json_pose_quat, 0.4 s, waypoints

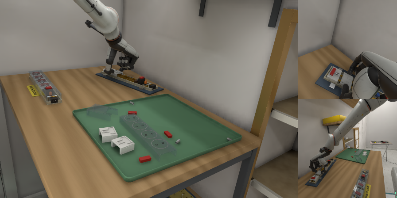R 684 236 24, -7 20 -98, 95 32 0, 21, tips 24 37 155, 24 96 156, 9 64 89, -15 62 80, -31 59 72. Camera 207 -762 365, 51 77 -38, 85 -53 8
{"arm": {"position": [0.684, 0.236, 0.024], "rotation": [0.086, -0.580, -0.808, -0.061], "gripper": 0.021, "thumb": [0.024, 0.037, 0.155], "index": [0.024, 0.096, 0.156], "middle": [0.009, 0.064, 0.089], "ring": [-0.015, 0.062, 0.080], "little": [-0.031, 0.059, 0.072]}}

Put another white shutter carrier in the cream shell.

{"arm": {"position": [0.683, 0.236, 0.026], "rotation": [0.089, -0.580, -0.808, -0.058], "gripper": 0.025, "thumb": [0.024, 0.034, 0.155], "index": [0.024, 0.097, 0.156], "ring": [-0.015, 0.061, 0.080]}}
